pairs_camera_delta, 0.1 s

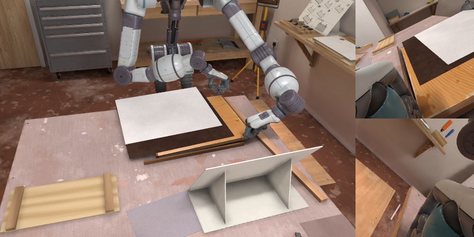R 241 -137 1741, 10 91 39, 98 -15 11, 0, tips 29 54 100, 29 45 146, 8 54 93. L 337 88 1420, -16 74 65, 95 -6 30, 0, tips 30 -55 100, 27 -51 150, 8 -55 93. Base. Camera 1678, 2 -82 -57

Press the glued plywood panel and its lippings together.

R: position x=+2 y=+4 z=-8 rotation rx=-0.8 ry=+0.0 rz=-0.5 thumb thumb_x=+1 thumb_y=+0 thumb_z=+0 index index_x=-4 index_y=+17 index_z=+8 middle middle_x=+0 middle_y=+0 middle_z=+0 | L: position x=-4 y=-2 z=+8 rotation rx=+0.6 ry=-0.1 rz=-0.1 thumb thumb_x=+0 thumb_y=+0 thumb_z=+0 index index_x=+1 index_y=+5 index_z=-3 middle middle_x=+0 middle_y=+0 middle_z=+0
